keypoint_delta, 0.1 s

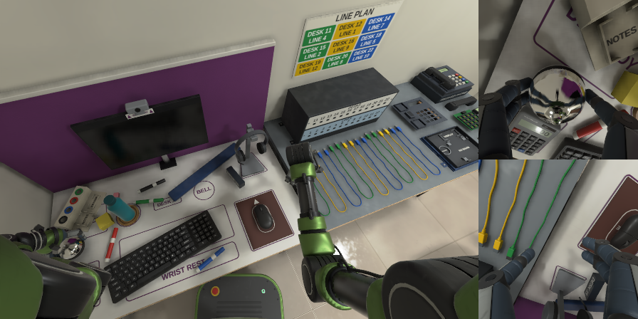R 238 804 449, 1 100 0, -59 1 -81, 72, tips 0 -45 145, 12 44 147, -12 44 147. L -646 900 175, -1 100 -1, 64 1 77, 76, tips 0 47 145, 12 -46 146, -12 -47 146. Base. Head 0 57. Camera 1689, 0 84 54, 100 0 0

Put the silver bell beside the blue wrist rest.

R501500500502500503497500496t500499500i500500500m500500500 L556468495490501482506499508t500474496i500523498m500522498 B500500500 E500500
